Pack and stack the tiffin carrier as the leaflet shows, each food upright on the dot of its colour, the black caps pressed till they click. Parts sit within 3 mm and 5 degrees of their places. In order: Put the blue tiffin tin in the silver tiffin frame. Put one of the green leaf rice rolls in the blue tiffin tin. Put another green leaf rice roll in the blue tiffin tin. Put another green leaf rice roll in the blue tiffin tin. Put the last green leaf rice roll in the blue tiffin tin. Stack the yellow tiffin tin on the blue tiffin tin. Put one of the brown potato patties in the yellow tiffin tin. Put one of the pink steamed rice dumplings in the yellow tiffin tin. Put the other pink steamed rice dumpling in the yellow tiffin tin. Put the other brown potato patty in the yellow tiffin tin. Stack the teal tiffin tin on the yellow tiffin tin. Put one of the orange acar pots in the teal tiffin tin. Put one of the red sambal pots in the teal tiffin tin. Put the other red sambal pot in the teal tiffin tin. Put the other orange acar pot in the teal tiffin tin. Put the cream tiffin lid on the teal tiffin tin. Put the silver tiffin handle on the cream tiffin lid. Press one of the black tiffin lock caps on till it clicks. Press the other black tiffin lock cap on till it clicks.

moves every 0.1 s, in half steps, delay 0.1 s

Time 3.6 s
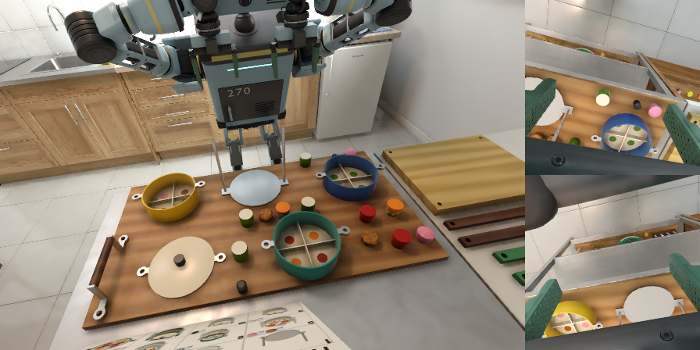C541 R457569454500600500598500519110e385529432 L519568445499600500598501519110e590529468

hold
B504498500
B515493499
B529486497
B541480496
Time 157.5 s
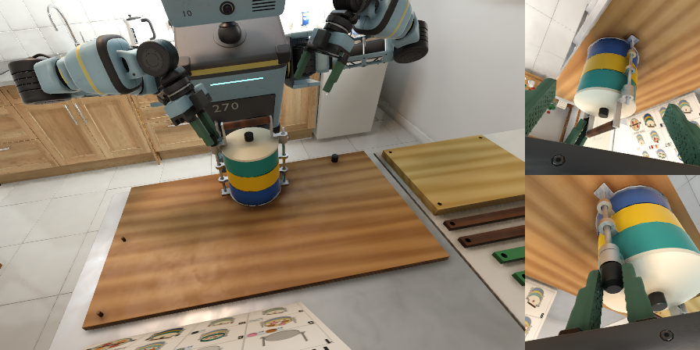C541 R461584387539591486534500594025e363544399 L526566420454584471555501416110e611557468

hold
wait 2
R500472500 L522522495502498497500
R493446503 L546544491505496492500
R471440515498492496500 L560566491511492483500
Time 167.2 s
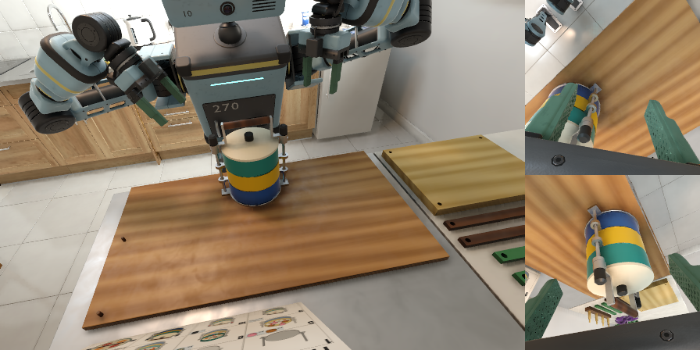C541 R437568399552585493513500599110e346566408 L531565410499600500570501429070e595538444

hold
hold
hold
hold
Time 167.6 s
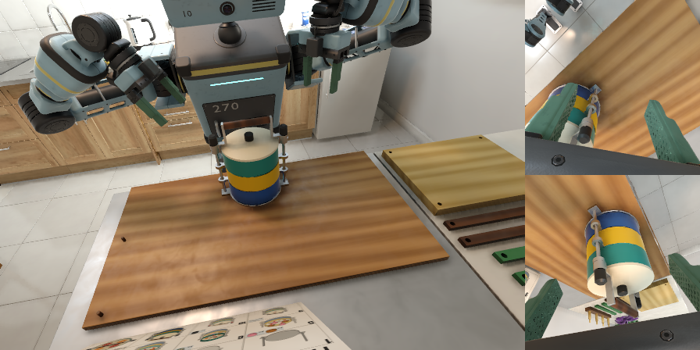C541 R437568399552585493513500599110e346566408 L531565410499600500570501429070e594538443

hold
hold
hold
hold
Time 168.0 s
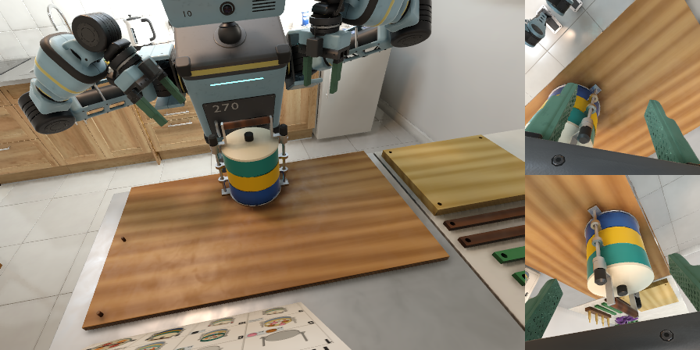C541 R437568399552585493513500599110e346566408 L531565410499600500570501429070e594538443

hold
hold
hold
hold
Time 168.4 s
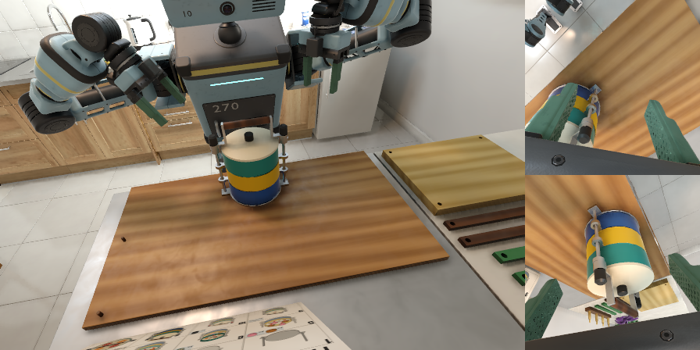C541 R437568399552585493513500599110e346566408 L531565410499600500570501429070e594538443

done
